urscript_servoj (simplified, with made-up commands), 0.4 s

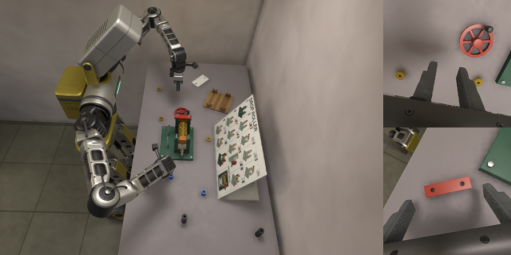R joints 101 71 -125 122 112 -65 88, 271 -223 59, -33 38 -86, 76 65 0, 100. L joints 108 59 -108 124 -83 83 64, 360 221 152, 0 0 -100, 2 -100 0, 29. Torso joints 442. Base. Camera 393 -799 1166, 4 59 -80, 100 2 6
right: servoj([1.7581, 1.2452, -2.1849, 2.1336, 1.9574, -1.1269, 1.5282])
right: rq_move(24)
left: servoj([1.8927, 1.0281, -1.8857, 2.1643, -1.4546, 1.4495, 1.1256])
left: rq_move(187)
set_torso([0.442])
set_base([0.000, 0.000, 0.0000])

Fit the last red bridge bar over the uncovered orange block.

right: servoj([1.7491, 1.2371, -2.1870, 2.1299, 1.9506, -1.1211, 1.5326])
set_base([0.000, 0.000, 0.0001])
